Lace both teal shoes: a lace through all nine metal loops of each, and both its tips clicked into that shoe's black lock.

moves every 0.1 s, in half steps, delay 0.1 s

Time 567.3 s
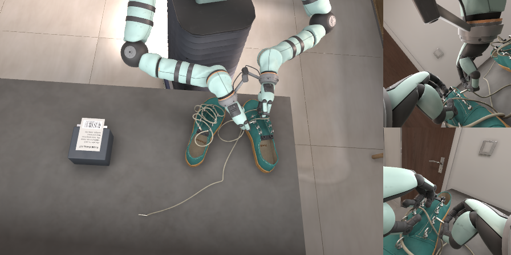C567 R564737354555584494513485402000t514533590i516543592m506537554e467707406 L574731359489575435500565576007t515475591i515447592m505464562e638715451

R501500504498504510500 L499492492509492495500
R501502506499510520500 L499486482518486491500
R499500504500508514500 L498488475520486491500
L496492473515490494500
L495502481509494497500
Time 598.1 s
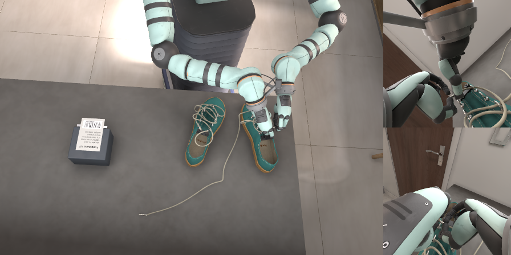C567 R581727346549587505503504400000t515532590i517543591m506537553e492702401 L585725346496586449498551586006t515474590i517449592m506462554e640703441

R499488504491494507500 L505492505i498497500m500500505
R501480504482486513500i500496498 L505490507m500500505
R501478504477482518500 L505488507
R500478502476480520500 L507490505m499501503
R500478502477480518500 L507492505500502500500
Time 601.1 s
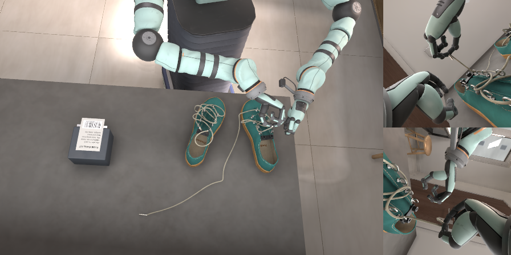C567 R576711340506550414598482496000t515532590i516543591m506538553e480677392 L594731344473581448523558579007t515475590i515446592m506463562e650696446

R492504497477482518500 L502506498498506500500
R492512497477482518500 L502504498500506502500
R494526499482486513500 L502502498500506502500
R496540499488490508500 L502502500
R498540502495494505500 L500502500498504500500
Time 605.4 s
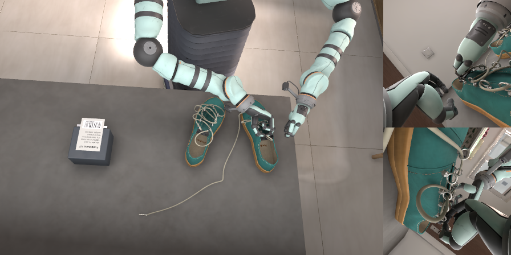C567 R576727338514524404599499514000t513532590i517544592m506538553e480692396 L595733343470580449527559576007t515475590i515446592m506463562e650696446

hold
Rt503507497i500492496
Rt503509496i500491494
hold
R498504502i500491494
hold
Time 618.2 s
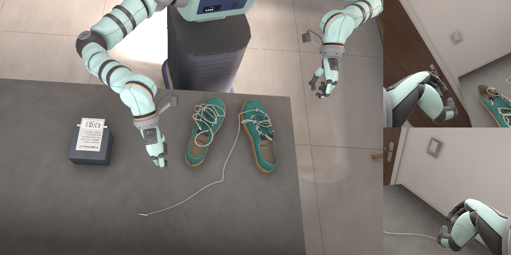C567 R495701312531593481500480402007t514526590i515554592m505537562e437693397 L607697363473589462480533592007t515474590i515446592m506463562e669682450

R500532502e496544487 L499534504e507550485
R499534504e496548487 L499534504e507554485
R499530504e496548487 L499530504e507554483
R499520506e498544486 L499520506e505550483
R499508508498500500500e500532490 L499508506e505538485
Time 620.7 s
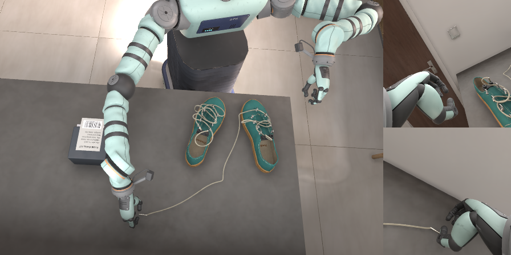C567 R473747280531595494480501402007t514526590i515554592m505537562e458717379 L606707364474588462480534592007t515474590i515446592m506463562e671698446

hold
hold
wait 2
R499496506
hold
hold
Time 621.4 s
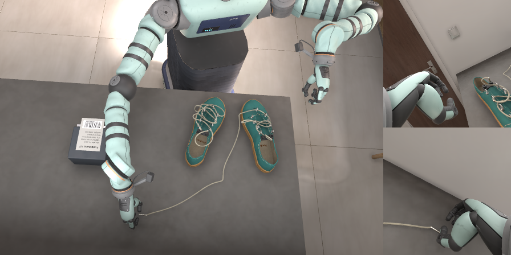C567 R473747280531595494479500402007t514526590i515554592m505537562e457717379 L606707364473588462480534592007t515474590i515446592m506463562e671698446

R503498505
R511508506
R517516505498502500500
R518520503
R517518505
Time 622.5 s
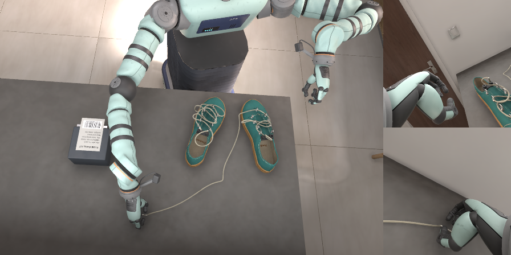C567 R477752280530595493478500402007t514526590i515554592m505537562e457721379 L606707364473588462480534592007t515474590i515446592m506463562e671698446

R501506506
R499506504
R499508504
R501508504
R501496504
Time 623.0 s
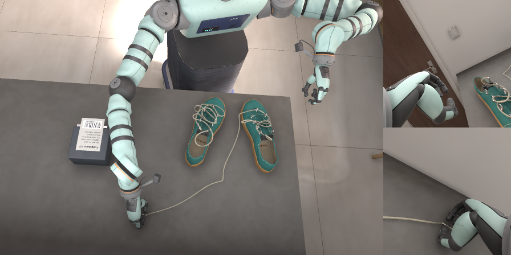C567 R477754280530595493478499402006t514526590i515554592m505537562e457722380 L606707364473588461480534592007t515474590i515446592m506463562e671698446

hold
hold
hold
hold
hold
Ri500498500
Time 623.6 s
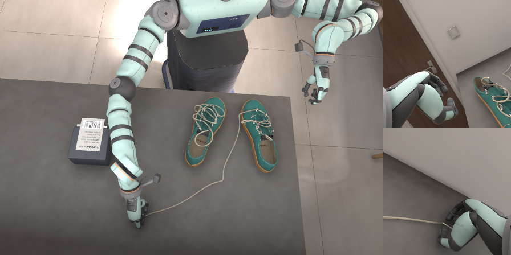C567 R477754280530595493478500402006t514526590i515553592m505537562e457722380 L606707364473588462480534592007t515474590i515446592m506463562e671698446

Rt500504500i500495500
hold
Ri501495500
R499498504t501502500i501495500
Rt500502500i500495500
Rt500503500i500495499
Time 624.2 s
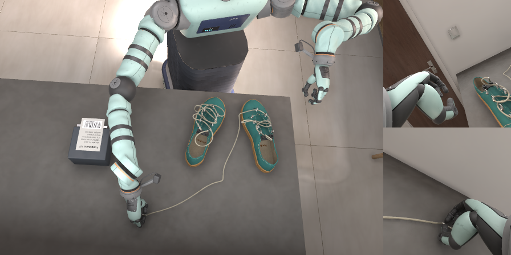C567 R477754280530595493478500402000t515530590i516546592m505537562e457722380 L606707364473588462480534592007t515474590i515446592m506463562e671698446

Rt500503500
Rt500504500
Rt500500499
Rt500502498i501496498m500500498
Rm500500497
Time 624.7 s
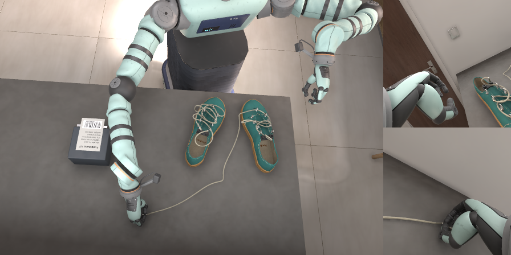C567 R477754281530595493478500402000t515532590i516544592m505537562e457722380 L606707364473588462480534592007t515474590i515446592m506463562e671698446

R501498504t500503499
Rm500500497
Rt500502500i500498499
Rm500500498
hold
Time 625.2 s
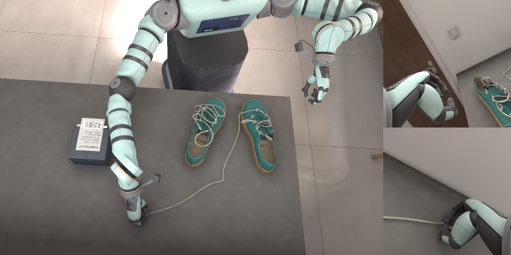C567 R477754281530595493478500402000t515532590i516543592m505537558e457722380 L606707364473588462480534592007t515474590i515446592m506463562e671698446

Rt500502499
R501492504i500497498
R503482507i501497498
R512474512498498500500
R526468517496496499500
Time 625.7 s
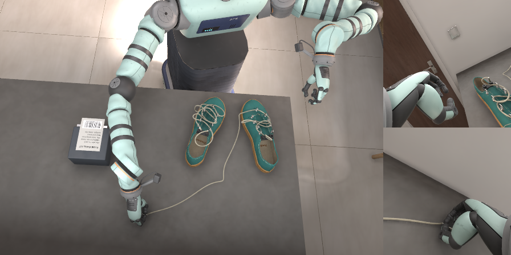C567 R478752281530595493479499402000t515531590i516543592m505537557e456721380 L606707363473588462480534592007t515474590i515446592m506463562e671698446

R541468519494492501500
R557470520492490501500
R563472521490490500500i500498499
R565472521490490500500
R565470521490488500500
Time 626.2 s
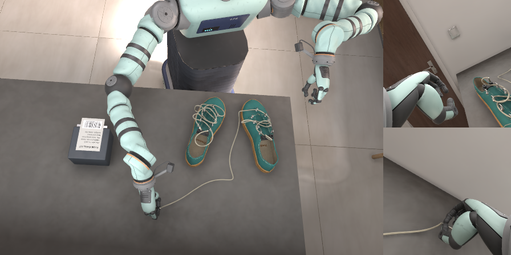C567 R492745286529595488486492401000t515531590i516543592m505537557e453721381 L606707363473588462480534592007t515474590i515446592m506463562e671698446

R565470521490488498500i500497498
R563472521490488498500
R563472521492488501500i500498499
R565472521492490501500
R565472521490490500500
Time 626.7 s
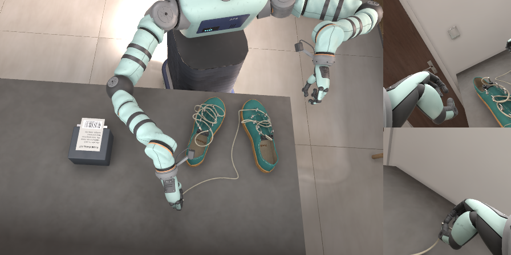C567 R510737290531594483497483402000t515531590i516543592m505537557e456721380 L606707364474588462480534592007t515474590i515446592m506463562e671698446

R555476520490490500500
R544480518492492499500
R529486511496494499500
hold
hold
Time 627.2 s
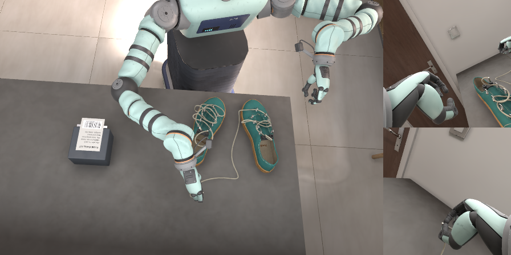C567 R522733294532592479504476403000t515531590i516543592m505537557e459722379 L606707364473588462480534592007t515474590i515446592m506463562e671698446

hold
R497496504
R499492504 L499494504
R499482504e508488501 L499484504e498494498
R499468504498500500500e511476506 L499468506498500500500e496482501
R499454506e516464511 L499456508e493468505
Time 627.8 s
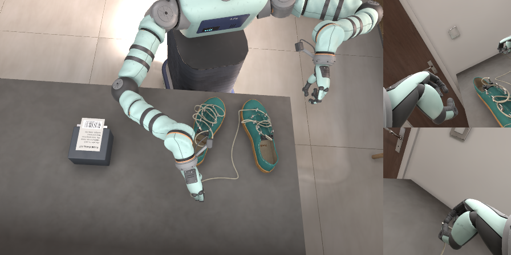C567 R522731294532592479504476403000t515531590i516543592m505537557e459718380 L606705364473588461480534592007t515474590i515446592m506463562e671695446

R499446508e522458512 L497450508e491462505
R497440506e524454512 L497442506e489458502
R500452502e524456512 L500450502e491462503
R500460500e522458512 L500460500498500500500e491464505
R500460500e520458512 L500460500e491464505
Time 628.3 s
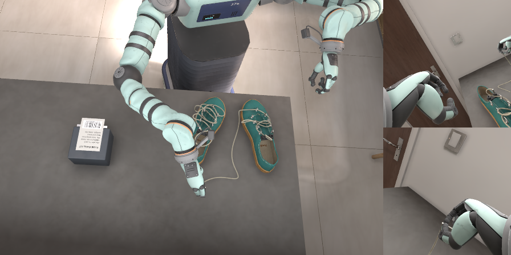C567 R522716295532592478504476403000t515531590i516543592m505537557e464706383 L606691365474588461480535592007t515474590i515446592m506463562e669683449

R500460502498500500500e520460512 L498460502500500500500e491466503
R499460504e520458512 L500462502e491466503
R499462504e522456512 L500462502e491466505
R499460504e524454512 L500460502e491464505
R500456502e527450511 L500456500e489462502
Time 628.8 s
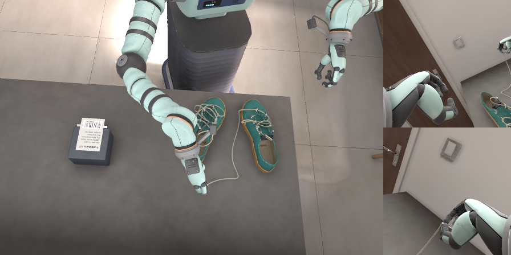C567 R522706294532592478504475403000t515531590i516543592m505537557e468694387 L606681365474588460480535592007t515474590i515446592m506463562e667672451

R500460502e527452511 L500458500e489464502
R500462502e527452511 L500460500e491464503
R498460502502502500500e529450511 L498458502e489464502
R500462502e531452509 L500460500502500500500e490466500
R502470502e531458509 L500470500e492472501
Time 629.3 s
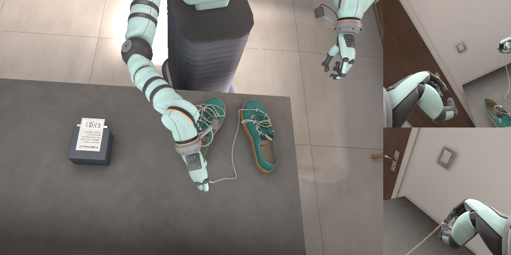C567 R522695294532592478504476403000t515531590i516543592m505537557e474680390 L606670364474588461480535592007t515474590i515446592m506463562e664662453

R500482500e527466511 L500480500e494480501
Re521484506 L500492500
R500500502
L498498500
hold
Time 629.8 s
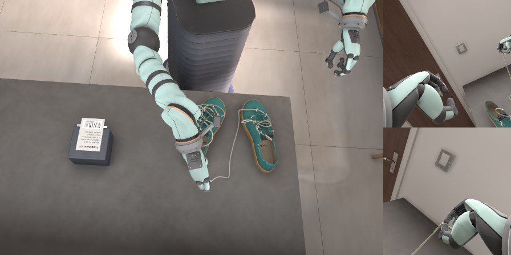C567 R522693294532592479504476403000t515531590i516543592m505537557e478677392 L607667364473588462480534592007t515474590i515446592m506463562e664659453

hold
hold
hold
hold
hold
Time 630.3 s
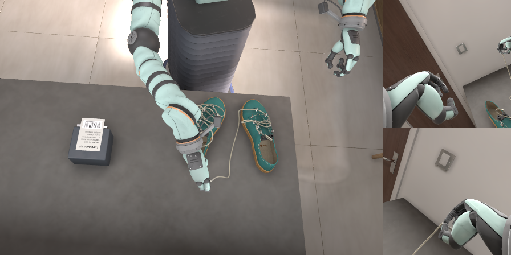C567 R522693294532592478503476403000t515531590i516543592m505537557e478677392 L606667364473588461480534592007t515474590i515446592m506463562e664659453

R509488516490494496500
R523478530481488491500
R528476537476486488500
R533474542470484485500
R537472543470482485500
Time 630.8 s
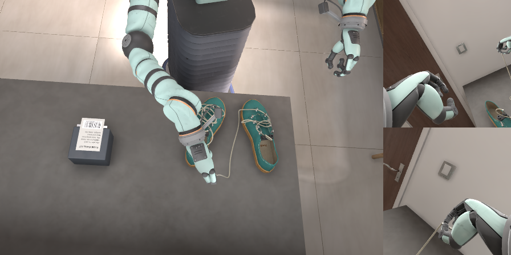C567 R528689299540586468509461408000t515531590i516543592m505537557e470686395 L606667363473588461480534592007t515474590i515446592m506463562e664659453

R535472543470482485500t501502499i501497498
R536474541470482485500t501503499
R536474541470482485500i501496498m500500499 L499498504
R535474543470482485500 L490502510491510503500
R535476543468482484500 L483506517483520505500
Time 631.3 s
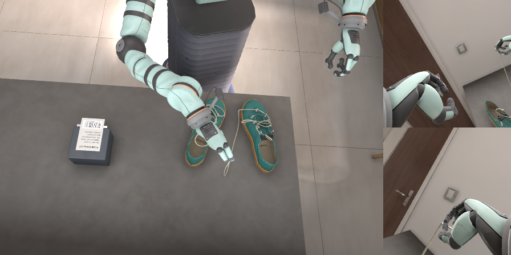C567 R538682309557568454516436425000t515531590i517543592m505537556e466697400 L606667364473588461481535592007t515474590i515446592m506463562e664660454

R533478546468482484500 L480506521479524507500
R526482549470482483500 L478508521477526506500
R517486554470482483500 L478510521477528506500
R511490557470482485500 L476508520477528506500
R508494558470482485500 L476508520476526508500
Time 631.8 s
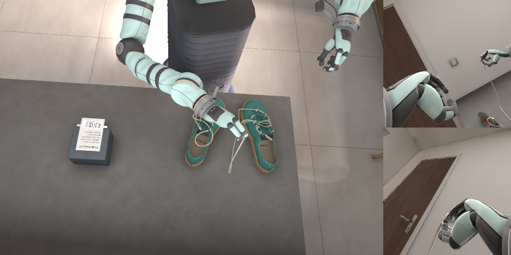C567 R546677322573545448516415449000t515531591i517543592m505537556e462705406 L600670368458577452500553585007t515474590i515446592m506463562e668669462

R508496560470482485500 L477510518476526508500
R508494562470482487500 L477510518477528506500
R508494560470480487500 L479510519479528507500
R508492560473474489500 L478510521478528508500
R508492560477470492500 L476510520476526508500
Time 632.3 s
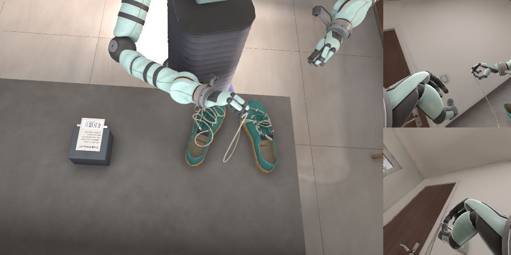C567 R549675339586520452510403478000t515531591i517542592m505537556e454706409 L594673373441563450517570569007t515474590i515446592m506463562e669675467

R508494560479468494500 L475508518477526506500
R506496560478468498500 L477508516477526506500
R506500558480468501500 L479508519476526508500
R506504558480466499500 L476508520479528507500
R506506558480466499500 L477510518479528507500
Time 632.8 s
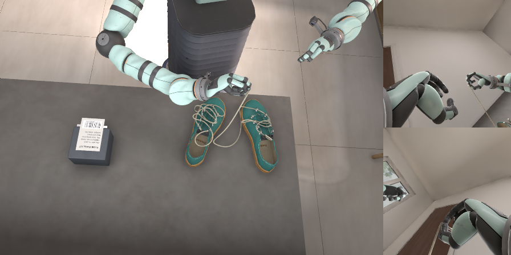C567 R551674355596510476510401501000t515531591i517542591m505537556e448696407 L587676378425548454526585546007t515474590i515446592m506463562e669667465

R507510556480466501500 L477510518479528507500
R507514556480466501500 L477508518479526507500
R506516558480466501500 L477508518477526506500
R507516556480468501500t501505498m500501499 L477508518477528506500
R507516556480468499500 L477508516477528506500
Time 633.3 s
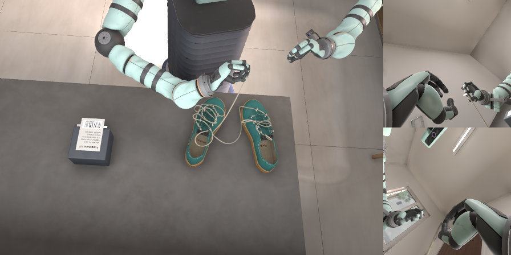C567 R554678372600507504506403522000t515531591i517542591m505537556e451693404 L581679383413534466529594519007t515474590i515446592m506463562e666671458

R507516556480466499500 L475508516477526506500
R509516556480466501500 L475508514479526507500
R509518556480468501500 L476506512479526507500
R509516556480468501500 L472504511477526506500
R508514550482470501500 L470504509477526506500
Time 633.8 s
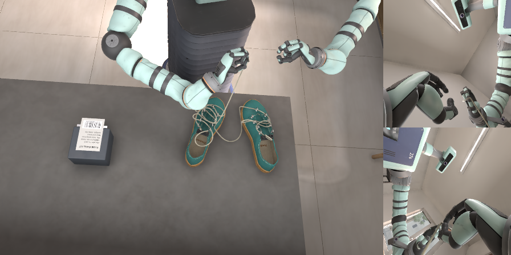C567 R556684387594510532496409540000t515532591i517542592m505538555e457692401 L574681387404523483525597491007t515474590i515446592m506463562e659678448

R505510539486476500500 L471502505479526507500
R502504523492486501500 L469500503479526507500
R500498510t501503498i500498499m500499501 L467500503477526504500
L467500503477526504500
Rm500500502 L467498503477526506500
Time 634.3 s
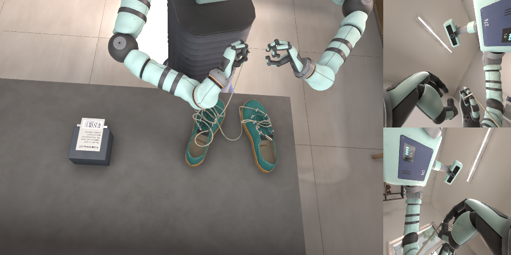C567 R557686395589513544489412547000t515532591i516542592m505537555e460691399 L566683388401516504514593466007t515474590i515446592m506463562e646683436

Rm500500501 L469500503479526507500
L473498502481522505500
L483498503489512502500
hold
hold
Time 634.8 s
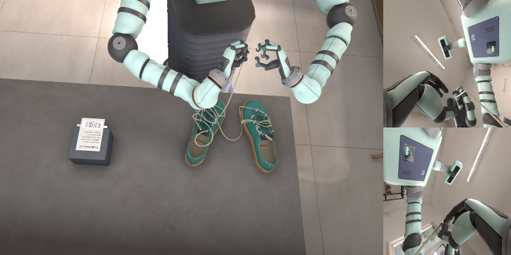C567 R556686395589513544489412547000t515532591i516543592m505537556e460691399 L559683388403513519502587450007t515474590i515446592m506463562e636684428

hold
hold
hold
hold
R500498500
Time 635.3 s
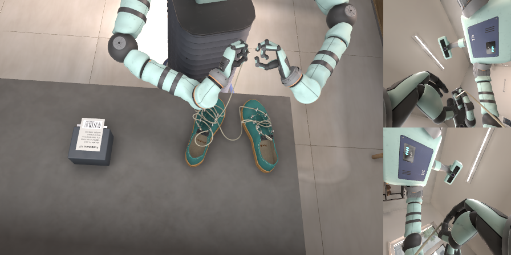C567 R557686395589513544490412547000t515532591i516543592m505537556e460691399 L559683388403514519502587450007t515474590i515446592m506463562e636684428

hold
hold
R499496504
hold
L495498505498502500500
L486502512498504498500
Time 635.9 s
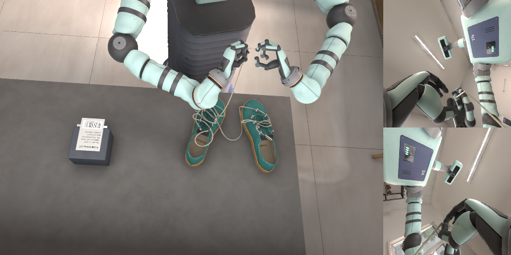C567 R557686394589513544490412547000t515532591i516543592m505537556e460691399 L560683388403514519502587450007t515474590i515446592m506463562e636684429

L479502515500504498500
L478502512500504498500
L484500509t500496500i501505500
L493498507498498498500
L497496504499496496500i501505500
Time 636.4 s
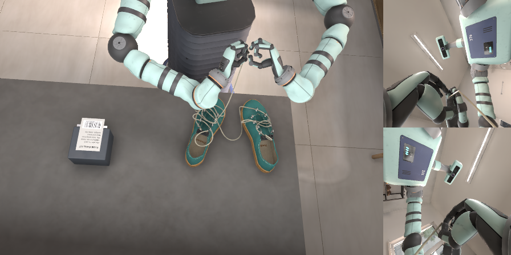C567 R556686394589513544490412547000t515532591i516543592m505537556e460691399 L555684391404515522502587450004t515473590i515449592m506463562e634684428

L502496502500498498500t500498500i500505500
Lt500498500i500505500
Lt500498500i500505500
Lt500497500
Lt500496500
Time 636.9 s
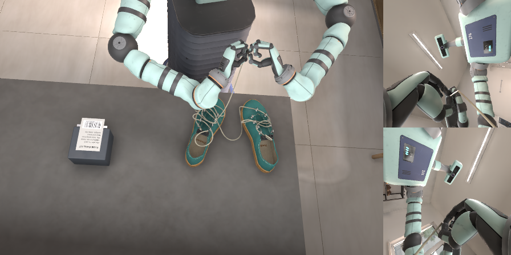C567 R556686394589513544490412547000t515532591i516543592m505537556e460691399 L555684391404517521504587450000t515469590i516456592m506463562e635684428

Lt500499499i500502499
Lt500498498i501504497m500500498
Lt500497498i501505497m500500497
Lt500495498i501506497
Lt500496498i501505497m500500497
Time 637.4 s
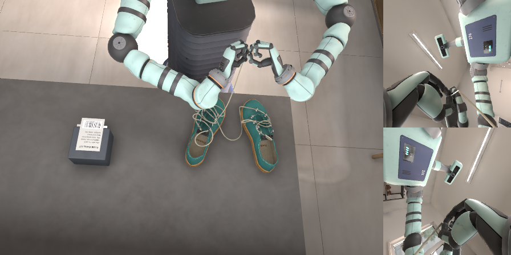C567 R556686394589513544490412547000t515532591i516543592m505537556e460691399 L555684391404517521504587450000t515469590i516457592m506463561e635684428

hold
L501498504i501504497m500500497
hold
Lm500500498
hold
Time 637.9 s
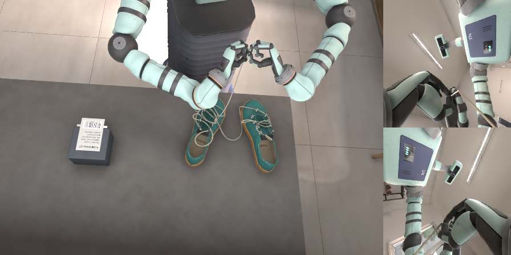C567 R557686394589513544490412547000t516532591i516543592m505537556e460691399 L555684391404517521504587450000t515469590i516457592m506463556e635684428

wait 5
Lt500497499i500503498m500500499
Lt500499499i500501499m500500499
Lt500501500i500499500m500500501
Lm500500501
Lt500502500i500498500
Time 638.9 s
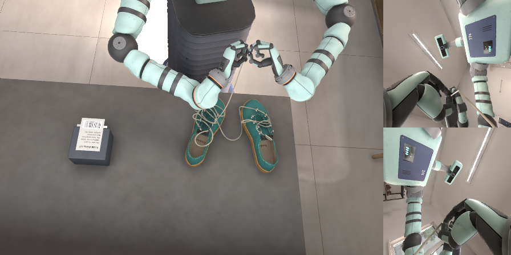C567 R556686394589513544490412547000t516531591i516543592m505537556e460691399 L555684391404517521504587450000t515469590i516456592m506463556e635684428

Lt500504500i500496500
Lt500507501i499491500m500500502
Lt500504500m500500505
hold
Lm499500504
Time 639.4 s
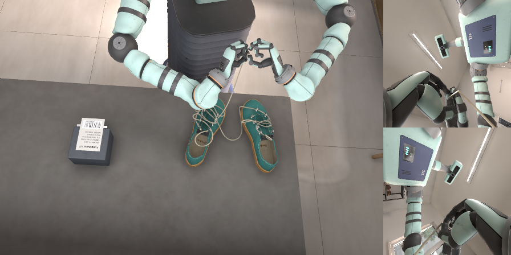C567 R556686394589513544490412547000t516531591i516543592m505537556e460691399 L555684391404517521504587450007t515475591i515448592m506463559e635684428

hold
L497496504
L493496503t500498500i500503500m500500501
Lt500495500i500505500
Li500505500
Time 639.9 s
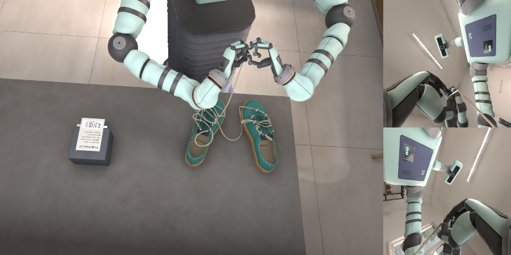C567 R556686394589513544490412547000t516531591i516543592m505537556e460691399 L554684391404516521504587450006t515474590i515448592m505464562e635684428

Rt499503498m500500501 Li501505500
Lt500498500i501506500
Lt500498500i501505499
Lt500497500i500505499
Lt500501499i500501499
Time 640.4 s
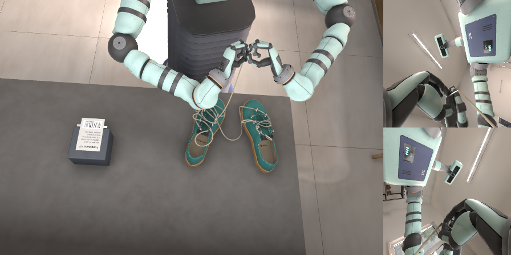C567 R556686394589513544490412547000t515531590i516543592m505537557e460691399 L554684391404517521504586450000t515469591i516455592m505464562e634684428

Lt501498498i501503498m500500499
Lt501495496i501506496m500500497
Lt501493497i501507496
Lm500500497
Lt500493498i501506497m500500497
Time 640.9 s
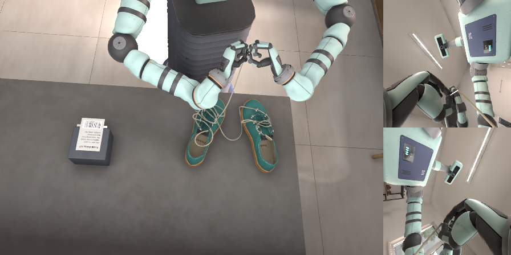C567 R556686394589513544490412547000t515531590i516543592m505537557e460691399 L554684391404517521504586450000t515468589i516457591m505463559e634684428

hold
Lt501493497m500500497
Rt500502499 Li502507496
R500498502498500498500t500501500i500499500
R500498502499498496500t500499500i500501500 Lm500500498
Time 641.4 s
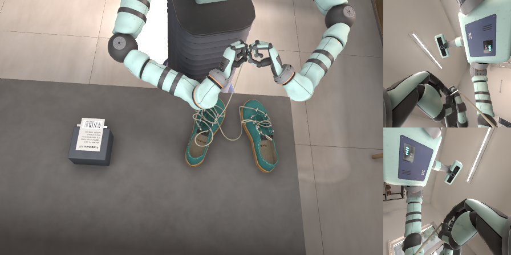C567 R556686394589513544489413547000t515531590i516543592m505537557e460692399 L554684391404517521504586450000t515468590i516457591m505463555e634684428

hold
R500496502t500497500i500502500
R489494496t500497500i500503500 Lm500499499
R475494490t500494500i499507500m500500501
R469494489i499508499m500500503
